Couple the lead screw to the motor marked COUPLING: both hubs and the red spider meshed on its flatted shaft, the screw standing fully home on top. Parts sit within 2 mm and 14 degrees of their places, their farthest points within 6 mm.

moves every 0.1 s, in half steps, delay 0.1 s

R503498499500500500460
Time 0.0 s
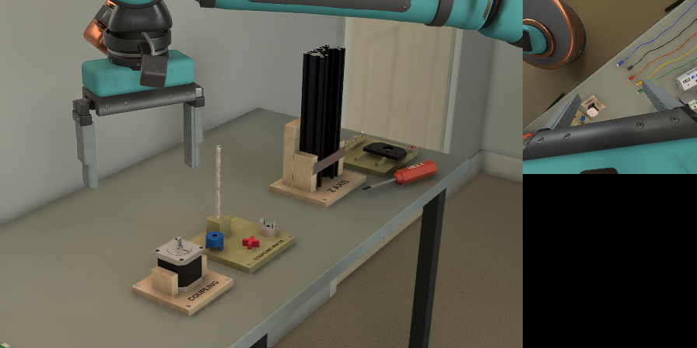C524 R472593473500600500414500449110

R506502510500502500460
R511510525500504500460
R521522553500508500460
R529534578500510500474
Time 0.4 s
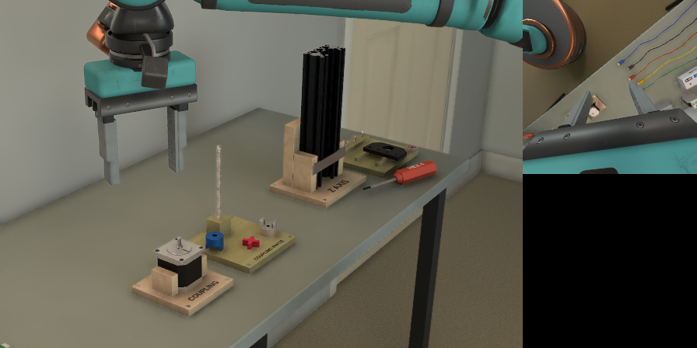C524 R473594477500600500413500451045

R536546603500514500500
R539550614502516501500
R541552619502516501500
R541554622502516501500
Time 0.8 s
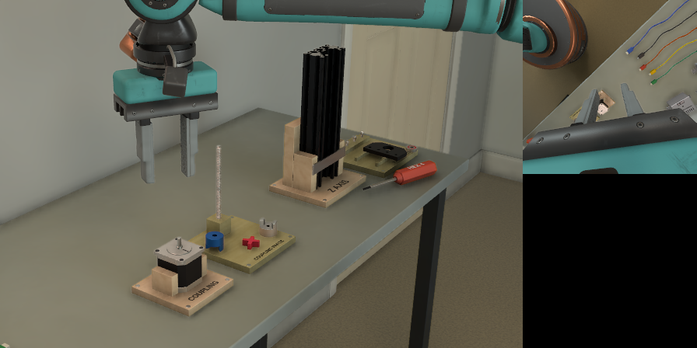C524 R478602492500600499410500457040

R541554622502516501500
R541554622502516501500
R541554622502516501500
R541554622502516501500
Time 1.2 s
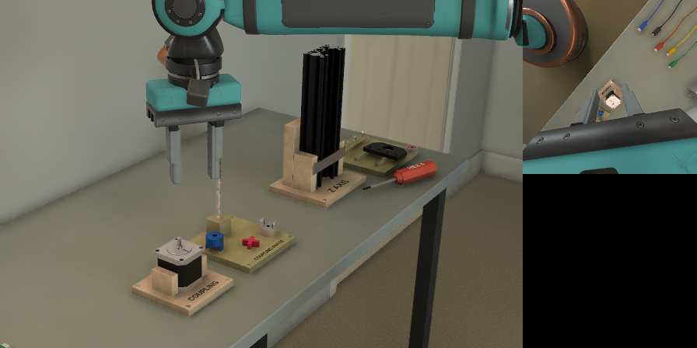C524 R485612515500600499406500467040

R543556623503518499500
R541556622503518499500
R541556622503518499500
R541554624502516501500
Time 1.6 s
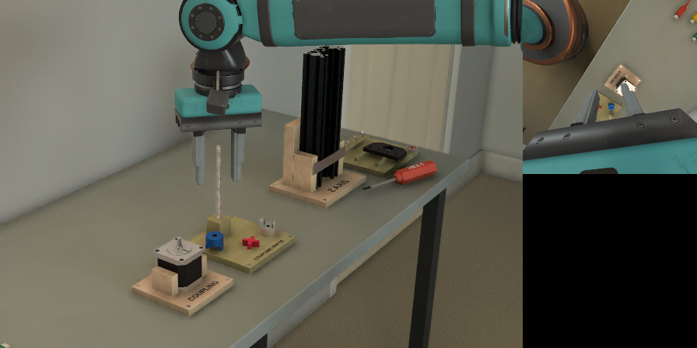C524 R492622536500600499403500477040

R541554624502516501500
R541554624503516499500
R541554624503516499500
R541554622503516499500
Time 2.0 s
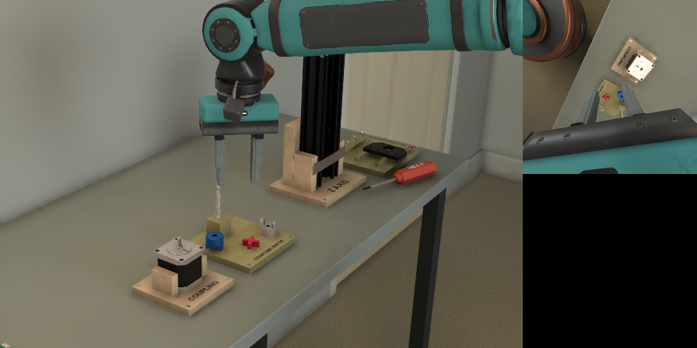C524 R497630554500600499401500485040

R541556622500516500500
R540558621500518500500
R539564618503518499500
R537574613503518499500
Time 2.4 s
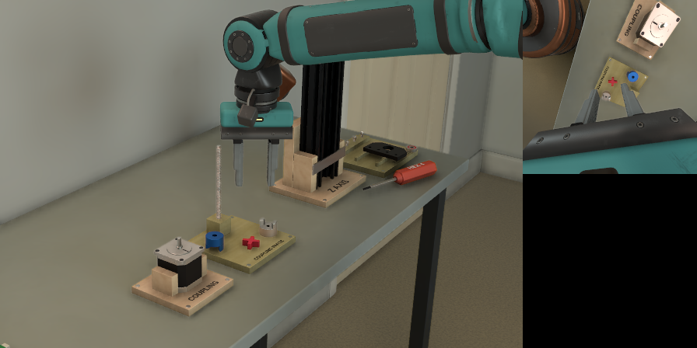C524 R505641577499600499400499496040

R531584596503514499500
R524592576
R516584548
R510566526
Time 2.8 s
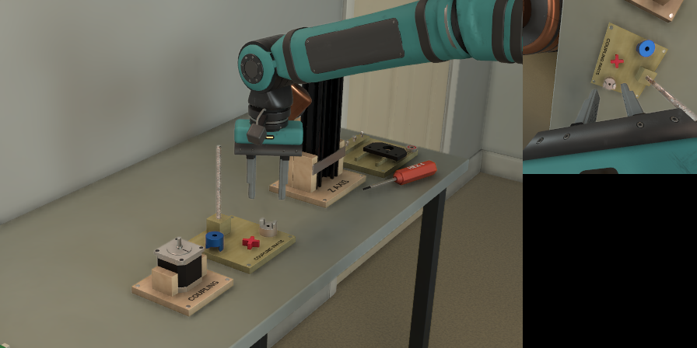C524 R509654590500600499400500502040

R504540509
hold
hold
hold
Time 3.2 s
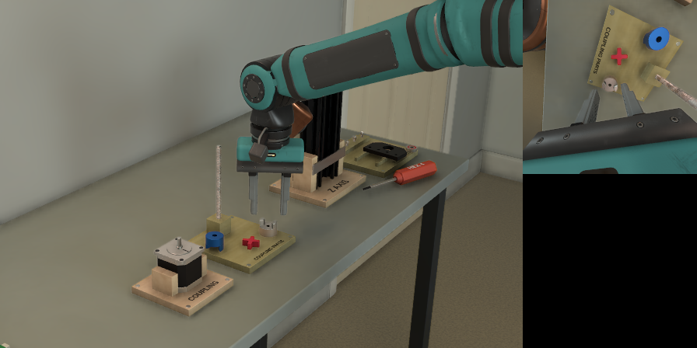C524 R510662592500600500400500502040

hold
R503498499
hold
R505496498
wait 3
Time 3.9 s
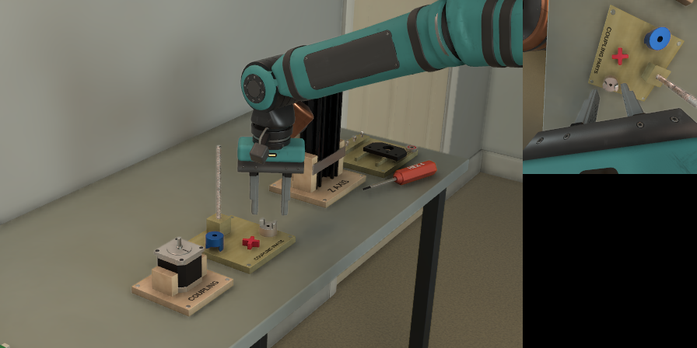C524 R510661592500600500400500502040

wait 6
R500508500
R500520500
R498536499
R498544499
R500540500
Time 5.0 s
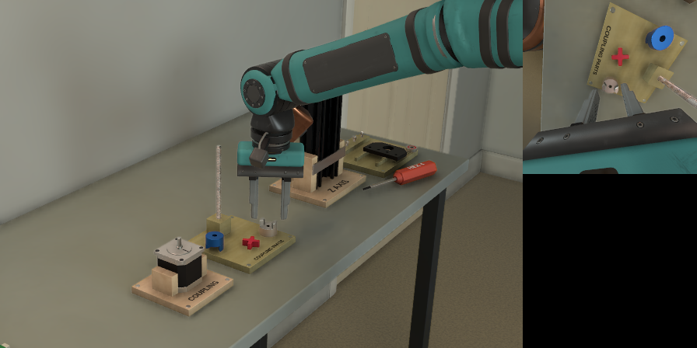C524 R510665592500600500400500502040

R500530500
R503516499
hold
hold
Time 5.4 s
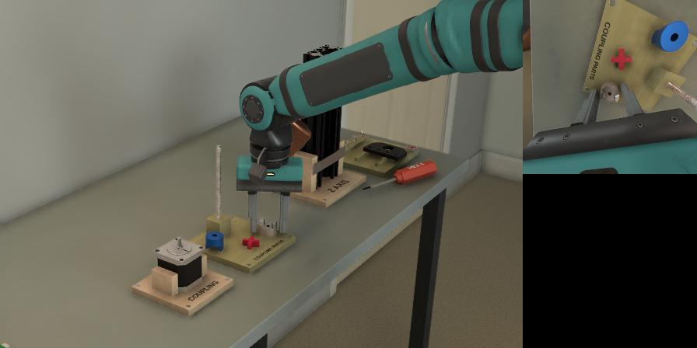C524 R510671592500600500400500502040

hold
R501498498500500500460
hold
hold
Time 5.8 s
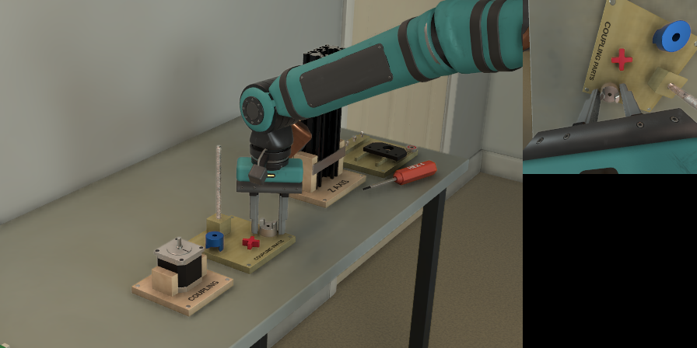C524 R510671592500600500400500502030

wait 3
R503478499
R503456499500504500500
R503422499500516500500
R501398498500528500500
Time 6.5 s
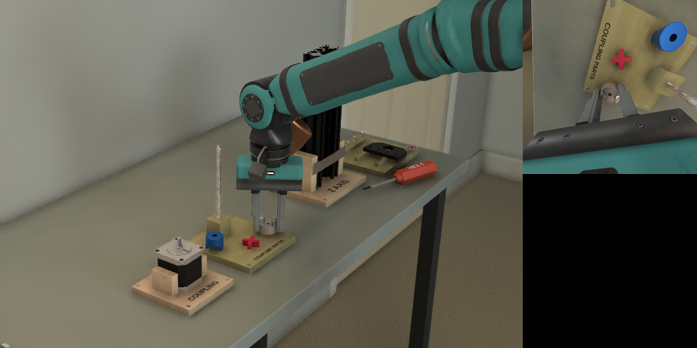C524 R510668592500600500400500503029

R497388496500536500500
R491396488500538500500
R476424468500536500500
R459454447500536500500
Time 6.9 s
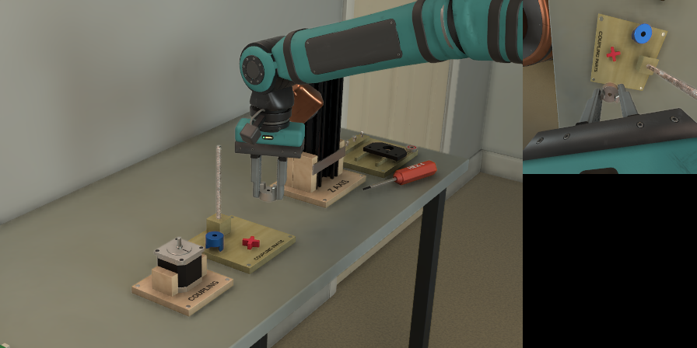C524 R509652592500600500402500520029

R438482422500538500500
R424494407500542500500
R418500397499546502500
R415502395499548502500
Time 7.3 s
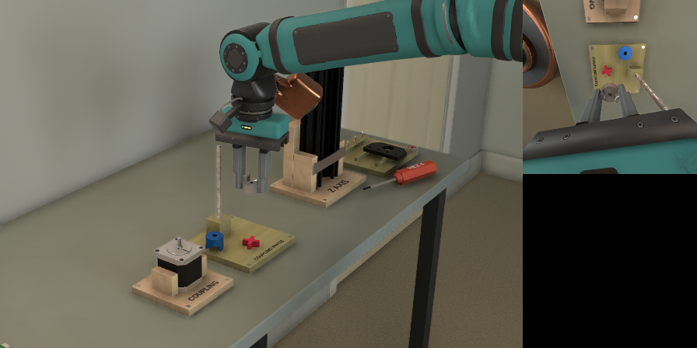C524 R500646581500600501409500542029

R415502395499548502500
R415502395497548501500
R419504399497546501500
R428506407497542501500
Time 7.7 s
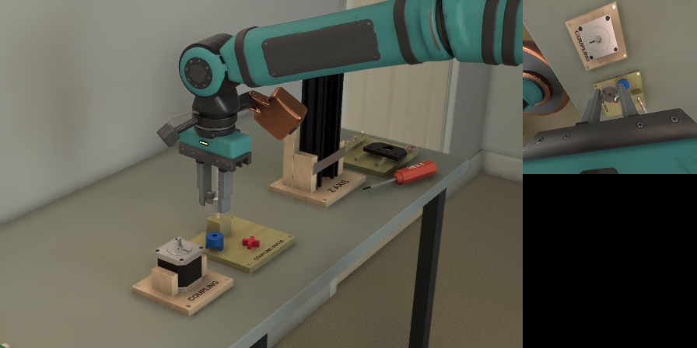C524 R484647561500600501427500568029

R447510431499530502500
R467516456499520502500
R486514480
hold
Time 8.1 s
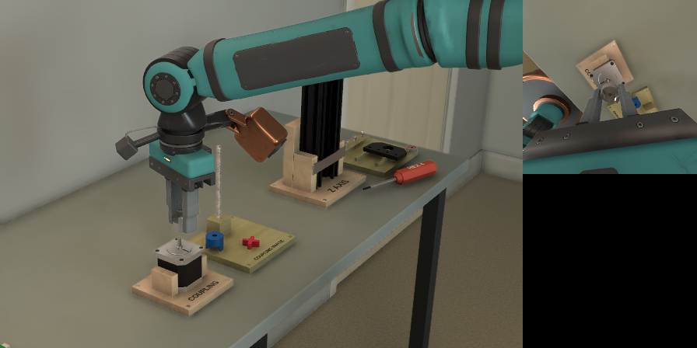C524 R475649550500600501440500580029

hold
R501496498
hold
hold
hold
